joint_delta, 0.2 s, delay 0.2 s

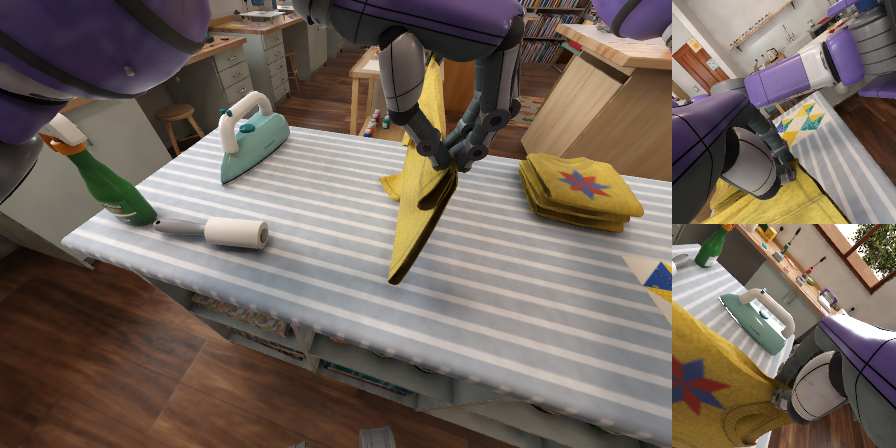R joints 131 45 -66 55 112 -83 -54, 646 -264 252, 22 12 -97, 39 90 20, 1, tips 16 43 122, 21 59 126, 4 59 125, -13 53 122. L joints 125 19 -64 104 124 -64 -26, 341 -131 252, -14 -31 -94, 38 86 -34, 0, tips 16 -44 122, 20 -59 125, 4 -56 124, -12 -52 122. Torso joints 341. Base. Head -9 49. Camera 188 -12 358, 65 -10 -75, -15 -99 0

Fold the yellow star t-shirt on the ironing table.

R475531498510493479480499t504534480i498474488m500488495r500499500 L478466465519447550521500t505467480i500524489m500510495r500500500 B500500500 E501499
